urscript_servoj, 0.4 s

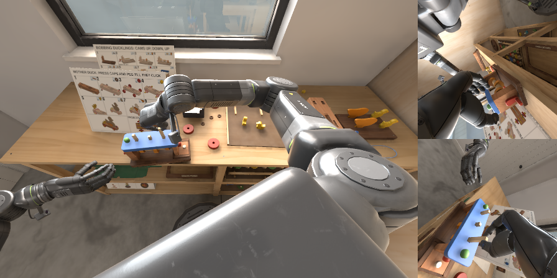R joints 71 34 -73 120 53 -70 9, 430 -17 191, 31 -11 -94, 37 93 1, 0, tips 15 36 124, 16 56 125, 7 45 63, -10 42 56, -22 42 51. L joints 9 55 -17 99 126 -66 -167, 415 222 113, 70 -65 -31, 70 71 10, 59, tips 15 -10 124, 22 -84 125, 4 -84 125, -12 -85 122, -27 -86 109. Torso joints 324. Base. Head -27 55. Camera 65 -31 603, 49 -26 -83, -46 -89 1
servoj([1.2414, 0.5872, -1.2660, 2.0950, 0.9171, -1.2223, 0.1627]) # right
rq_move(255) # right
set_thumb([0.015, 0.036, 0.124]) # right
set_index([0.016, 0.056, 0.125]) # right
set_middle([0.007, 0.045, 0.063]) # right
set_ring([-0.010, 0.042, 0.056]) # right
set_little([-0.022, 0.042, 0.051]) # right
servoj([0.1531, 0.9647, -0.2956, 1.7244, 2.1990, -1.1476, -2.9129]) # left
rq_move(98) # left
set_thumb([0.015, -0.010, 0.124]) # left
set_index([0.022, -0.084, 0.125]) # left
set_middle([0.004, -0.084, 0.125]) # left
set_ring([-0.012, -0.085, 0.122]) # left
set_little([-0.027, -0.086, 0.109]) # left
set_torso([0.324])
set_base([0.000, 0.000, 0.0000])
set_head([-0.4752, 0.9678])

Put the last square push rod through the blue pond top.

servoj([1.2356, 0.5877, -1.2696, 2.0953, 0.9085, -1.2181, 0.1636]) # right
set_thumb([0.016, 0.047, 0.120]) # right
set_index([0.017, 0.046, 0.121]) # right
set_ring([-0.011, 0.043, 0.056]) # right
set_little([-0.022, 0.042, 0.050]) # right
rq_move(97) # left
set_thumb([0.015, -0.010, 0.125]) # left
set_index([0.021, -0.084, 0.125]) # left
set_base([0.000, 0.000, 0.0003])
set_head([-0.4762, 0.9672])
